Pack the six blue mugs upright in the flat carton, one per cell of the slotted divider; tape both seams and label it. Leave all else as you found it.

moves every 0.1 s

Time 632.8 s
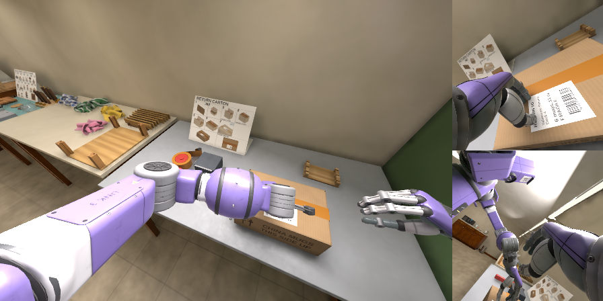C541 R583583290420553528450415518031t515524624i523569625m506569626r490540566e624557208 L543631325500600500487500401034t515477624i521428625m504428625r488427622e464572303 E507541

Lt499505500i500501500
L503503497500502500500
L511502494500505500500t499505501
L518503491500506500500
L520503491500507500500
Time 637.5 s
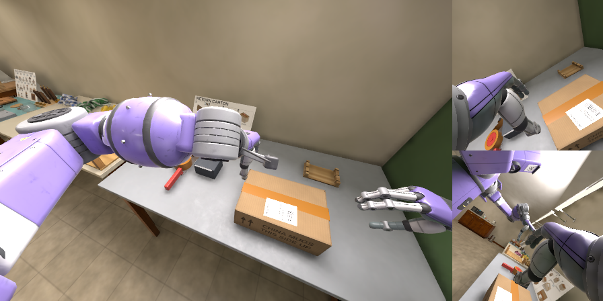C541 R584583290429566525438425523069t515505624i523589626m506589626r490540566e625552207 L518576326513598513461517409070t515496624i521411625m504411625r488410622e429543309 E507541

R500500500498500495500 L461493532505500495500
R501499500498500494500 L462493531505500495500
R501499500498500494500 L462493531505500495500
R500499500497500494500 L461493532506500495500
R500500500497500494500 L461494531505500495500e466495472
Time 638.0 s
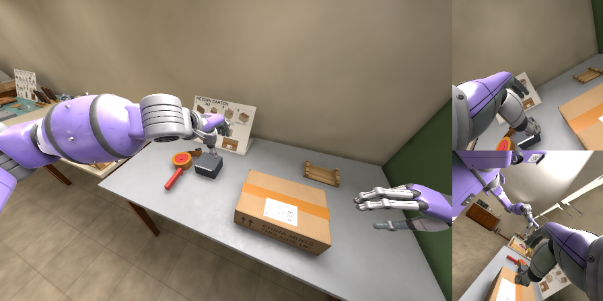C541 R585583290437575521430433526070t515505624i523589626m506589626r490540566e625550206 L497573343522595522463529412070t515496624i521411625m504411625r488410622e406543295 E507541

R501500500498500494500 L461494532505501495500e470493473
R501499499498500494500 L462493531505501495500
R501499499498500494500 L461493531506500495500
R500499500498500495500 L461493531506500495500
R500500500497500495500 L464494530505500495500
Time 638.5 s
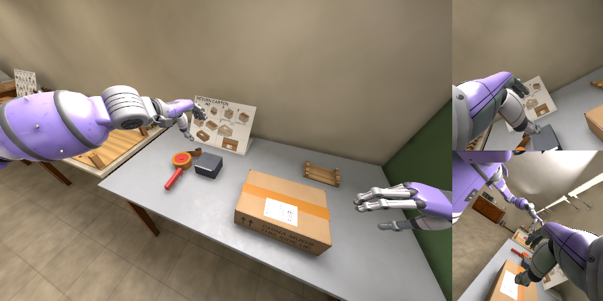C541 R585583289445581519424442529070t515505624i523589626m506589626r490540566e625549205 L477569360531590531465541416070t515496624i521411625m504411625r488410622e393541282 E507541

L478497519
L492499507
R501500500
hold
hold
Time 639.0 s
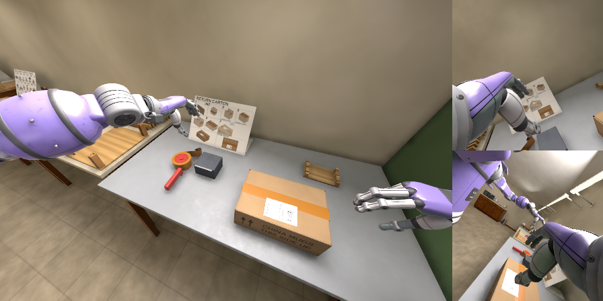C541 R586583289446583517423444530070t515505624i523589626m506589626r490540566e626548205 L473568364532589532466543416070t515496624i521411625m504411625r488410622e391540280 E507541

hold
hold
hold
hold
hold
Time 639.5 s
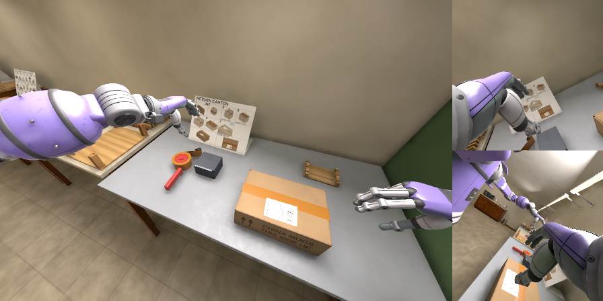C541 R586583289446583517423444530070t515505624i523589626m506589626r490540566e626548205 L474568364532589532466542416070t515496624i521411625m504411625r488410622e391540280 E507541

hold
hold
hold
hold
hold
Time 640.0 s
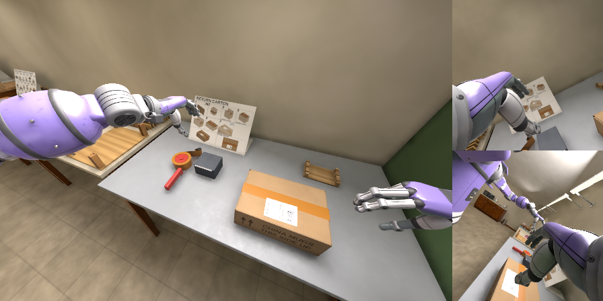C541 R586583289446583517423444530070t515505624i523589626m506589626r490540566e626548205 L474568364532589532466542416070t515496624i521411625m504411625r488410622e391540280 E507541

done
